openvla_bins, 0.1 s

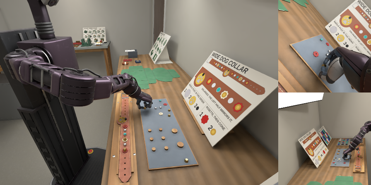R 31 85 760, 4 88 48, 96 -16 22, 3, tips 15 27 90, 15 49 92, 6 37 58, -8 35 51, -18 34 46. Camera 1339, -4 -88 -48

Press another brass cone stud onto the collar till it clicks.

121 128 117 128 128 128 1 128 128 128 128 128 128 128 128 128 128 128 128 128 128 128
